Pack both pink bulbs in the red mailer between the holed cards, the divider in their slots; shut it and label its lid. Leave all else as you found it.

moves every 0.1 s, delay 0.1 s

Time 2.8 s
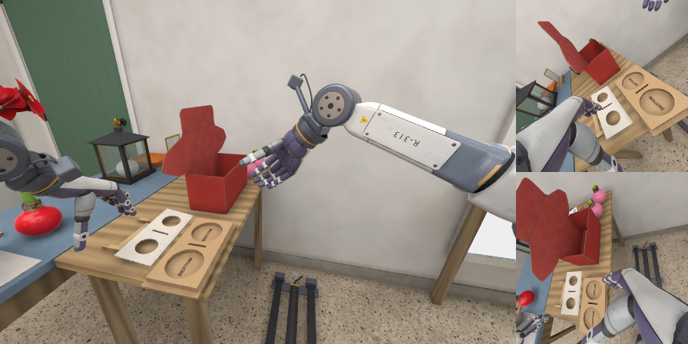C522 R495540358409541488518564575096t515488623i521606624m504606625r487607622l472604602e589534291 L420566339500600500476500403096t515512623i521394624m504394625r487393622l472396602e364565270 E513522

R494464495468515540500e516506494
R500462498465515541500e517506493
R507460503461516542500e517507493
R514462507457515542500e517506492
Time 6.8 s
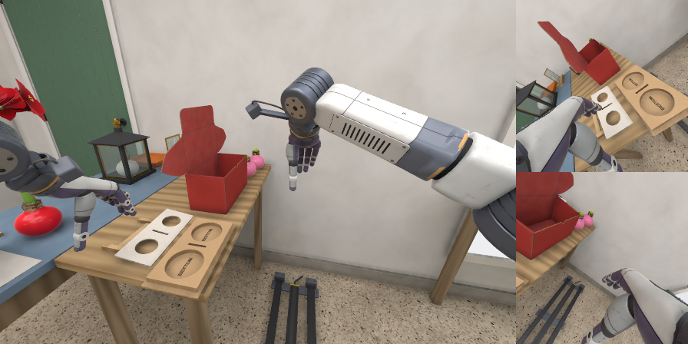C522 R524550368500600500524500597096t515488623i521606624m504606625r487607622l472604602e578530294 L420566339500600500476500403096t515512623i521394624m504394625r487393622l472396602e364565270 E513522

R495521482
R492528476
R491534471
R489538468
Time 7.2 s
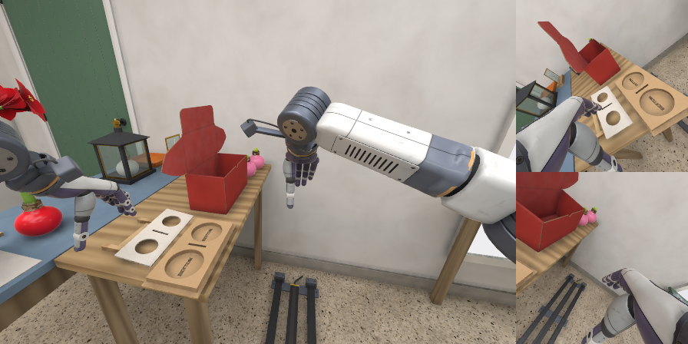C522 R521559360500600500524500597096t515488623i521606624m504606625r487607622l472604602e583534294 L420566339500600500476500403096t515512623i521394624m504394625r487393622l472396602e364565270 E513522

R489539467
R489539467e508514501
R489539467e506513501
R489539467
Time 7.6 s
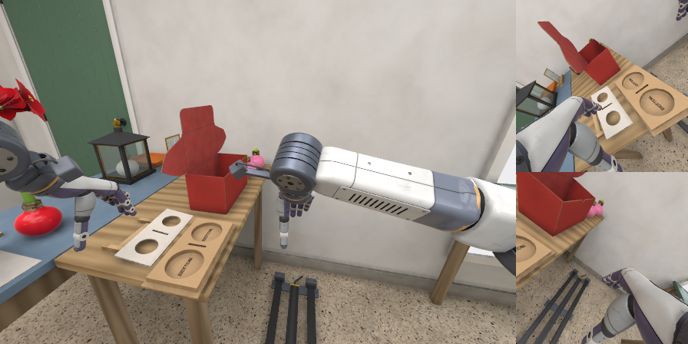C522 R516575347500600501524499597096t515488623i521606624m504606625r487607622l472604602e588540294 L420566339500600500476500403096t515512623i521394624m504394625r487393622l472396602e364565270 E513522

R490536469
R491532472
R493524479
R495516487
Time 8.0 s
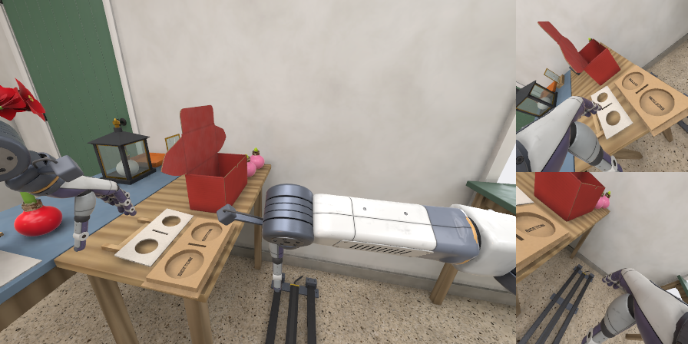C522 R512590334500600501524499597096t515488623i521606624m504606625r487607622l472604602e589546295 L420566339500600500476500403096t515512623i521394624m504394625r487393622l472396602e364565270 E513522

R498507494
hold
R500500500
hold
hold
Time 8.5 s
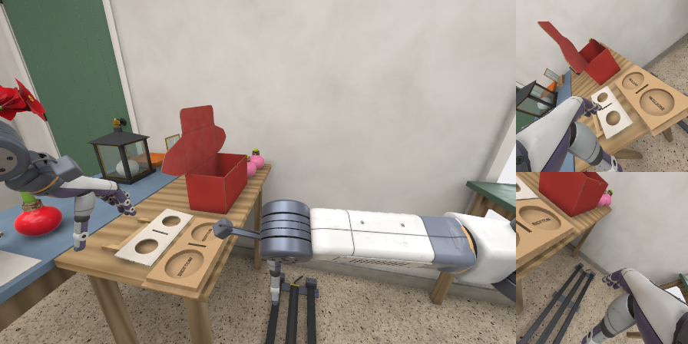C522 R511592332500600500524500597096t515488623i521606624m504606625r487607622l472604602e588549296 L420566339500600500476500403096t515512623i521394624m504394625r487393622l472396602e364565270 E513522

R500498500 L500498500
R500493500e500491500 L500493500e500493500
R500485500e500482500 L500485500e500486500
R500478500e500476500 L500478500e500479501
R500474500e500475500 L500474500e500473500
